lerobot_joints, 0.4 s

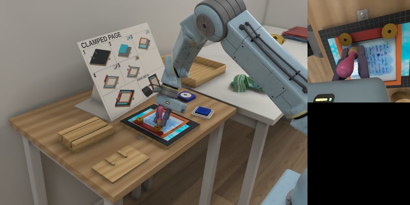R joints -6 51 -29 96 37 73 16, 597 -30 847, 0 45 -89, 100 0 0, 19. Torso joints 495. Camera 44 682 1383, 56 -69 -46, -76 -65 5
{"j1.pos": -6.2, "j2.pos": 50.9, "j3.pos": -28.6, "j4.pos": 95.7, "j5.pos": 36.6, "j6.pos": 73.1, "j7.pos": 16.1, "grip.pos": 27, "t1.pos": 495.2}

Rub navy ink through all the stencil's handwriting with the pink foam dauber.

{"j1.pos": -5.6, "j2.pos": 54.4, "j3.pos": -28.3, "j4.pos": 87.5, "j5.pos": 34.9, "j6.pos": 76.2, "j7.pos": 19.3, "grip.pos": 0, "t1.pos": 495.0}
